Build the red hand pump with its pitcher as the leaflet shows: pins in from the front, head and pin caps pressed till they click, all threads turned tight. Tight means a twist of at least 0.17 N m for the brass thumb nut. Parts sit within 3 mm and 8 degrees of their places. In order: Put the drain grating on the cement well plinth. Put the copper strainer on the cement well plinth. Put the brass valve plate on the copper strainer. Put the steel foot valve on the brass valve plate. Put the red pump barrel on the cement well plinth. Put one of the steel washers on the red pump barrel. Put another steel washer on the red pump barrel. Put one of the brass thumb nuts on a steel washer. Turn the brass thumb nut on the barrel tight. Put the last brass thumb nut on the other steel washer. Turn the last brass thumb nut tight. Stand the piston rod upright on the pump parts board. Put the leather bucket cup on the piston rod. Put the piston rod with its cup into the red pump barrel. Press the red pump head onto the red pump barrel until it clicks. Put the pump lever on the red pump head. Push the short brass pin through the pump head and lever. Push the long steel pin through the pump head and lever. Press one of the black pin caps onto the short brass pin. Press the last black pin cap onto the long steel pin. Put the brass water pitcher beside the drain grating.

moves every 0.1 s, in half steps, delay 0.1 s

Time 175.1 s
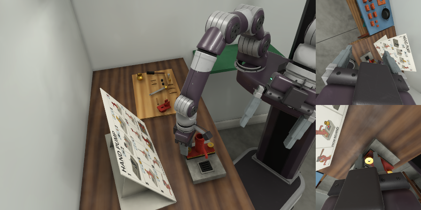C541 R512690397500600500539500592029e544580430 L552605339458587472413471540094e632541392

R502498492500388500500
R502498492500388500500
R503498493500386500500
R507498496500386500500
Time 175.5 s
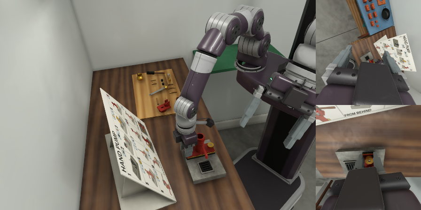C541 R511690396500600500468500595029e544581429 L551605339458587472413471540094e632541392

R508498498500388500500
R508498498500396500471
R506500499500434500500
hold
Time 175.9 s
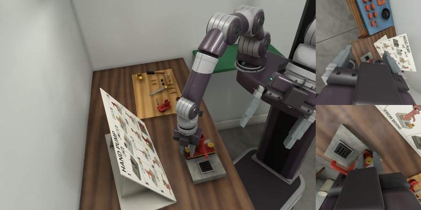C541 R513690394500600500406500535023e545581428 L552605339458587472413471540094e632541392

hold
hold
hold
R498500504500546500500
R496500505500592500500
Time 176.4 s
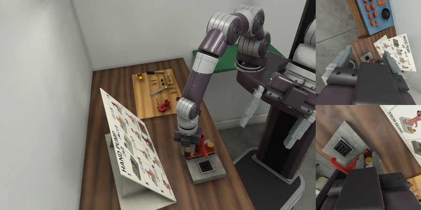C541 R513690394500600500406500534023e545581428 L552606339458587472413471540094e632541392

R495500508500612500500
R495500508500614500500
R498500508500612500500
R499500510500612500500
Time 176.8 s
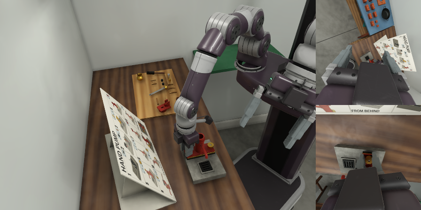C541 R512690396500600500461500592023e544581429 L552605339458587472413471540094e632541392

R501500509500612500500
R503500510500612500500
R505500509500612500500
R504500507500606500510
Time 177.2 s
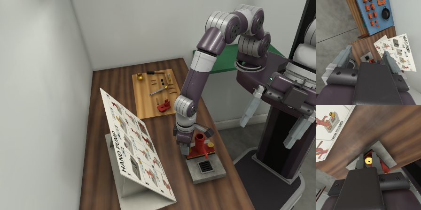C541 R512690397500600500542500591023e544580430 L551605339458587472413471540094e632541392

R505500504500566500506
R503500501500524500500
hold
R500496500500492500500
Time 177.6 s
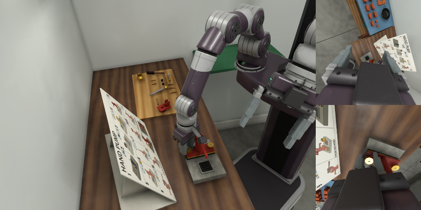C541 R512690398500600500575500567029e544580430 L551606339458587472413471540094e632541392

R499496498500452500500
R498498497500412500500
R499498494500392500500
R499498494500388500500
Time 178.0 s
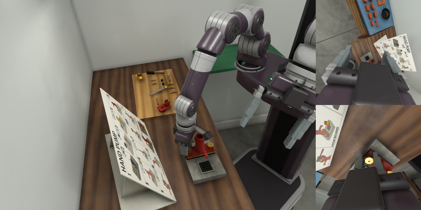C541 R512690397500600500548500588029e544580430 L552605339458587472413471540094e632541392

R500498493500386500500
R503498493500386500500
R506498494498388501500
R506500494498388501500
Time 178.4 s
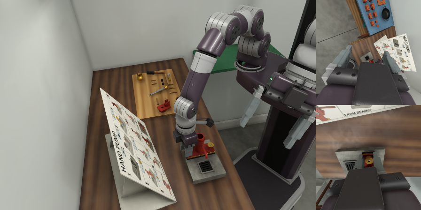C541 R512690395500600500457500590029e544581429 L551605339458587472413471540094e632541392

R507500496500388500500
R507498496501396502471
R504498500500434500500
R503498501500476500500
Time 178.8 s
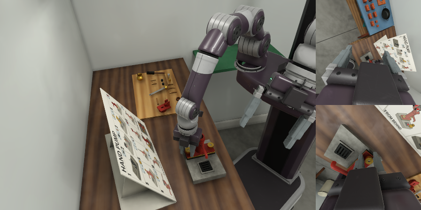C541 R513690394500600500409500541029e545581428 L551605339458587472413471540094e632541392

hold
R501498502500508500500
R498498504500548500500
R496498505500590500500
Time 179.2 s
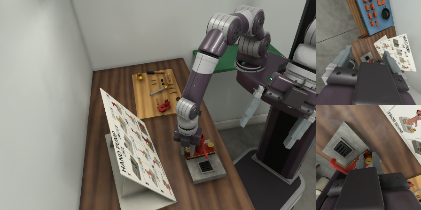C541 R513690394500600500407500537024e545581428 L551605339458587472413471540094e632541392

R495498508500608500500
R496498509500612500500
R499498510500612500500
R501498509500612500500
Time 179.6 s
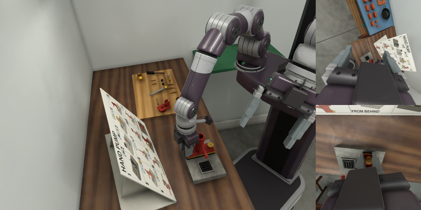C541 R511690396500600500461500592024e544581429 L551606339458587472413471540094e632541392

R503498510500612500500
R503498510500612500500
R505498509500612500500
R507498508500606500510
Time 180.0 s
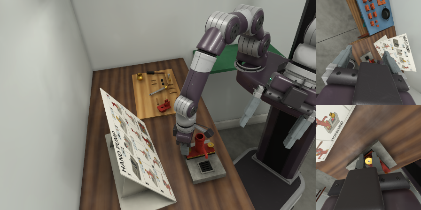C541 R511690397500600500533500595024e544580430 L551605339458587472413471540094e632541392

R505498504500566500505
R503498501500524500500
hold
R500498500500492500500
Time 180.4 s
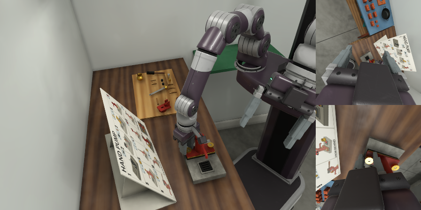C541 R512690398500600500575500567029e544580430 L552605339458587472413471540094e632541392

R499498498500452500500
R498498497500410500500
R499498494500392500500
R500498493500388500500
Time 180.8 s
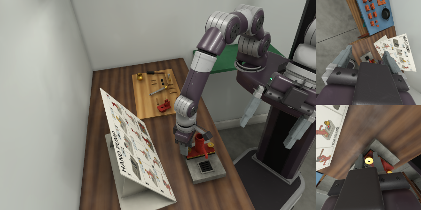C541 R511690397500600500539500592029e544580430 L552605339458587472413471540094e632541392

R500498493500388500500
R503498493500388500500
R503498493500388500500
R506498494500386500500
